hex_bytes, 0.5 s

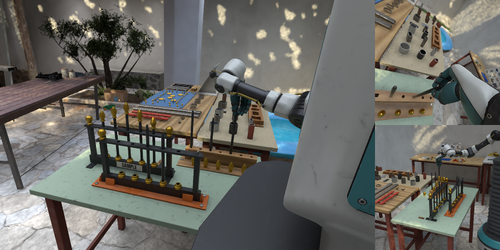R 231 303 925, 0 100 1, 60 -1 80, 2, tips 15 36 124, 22 55 126, 4 51 125, -13 47 122, -28 49 109. Base. Camera 585, 1 38 93, 100 -4 0

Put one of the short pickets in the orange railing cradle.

8C56675257E27FD560FFF8008008007F77F47F7800800800800800800800800800800800800
